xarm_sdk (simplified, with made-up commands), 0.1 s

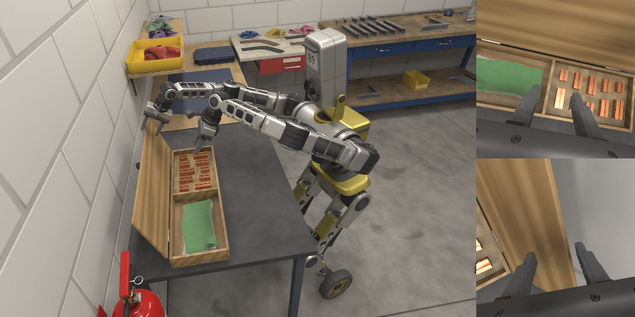R 680 -391 1073, 52 -16 -84, 80 -24 55, 55. L 551 -124 1107, 48 -15 -87, -29 -96 0, 44. Base. Camera 781 819 1793, -31 -72 -62, -90 43 -5
right.set_servo_cartesian([679.6, -390.8, 1073.3, 146.8, 0.2, 73.0])
right.set_gripper_position(427)
left.set_servo_cartesian([550.7, -124.3, 1107.4, 179.9, -30.0, -17.0])
left.set_gripper_position(342)
base.move(0.0, 0.0, 0.0)

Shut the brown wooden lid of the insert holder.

right.set_servo_cartesian([678.8, -390.0, 1072.2, 146.8, 0.2, 72.6])
right.set_gripper_position(351)
left.set_servo_cartesian([550.6, -124.3, 1107.2, 179.9, -30.0, -17.1])
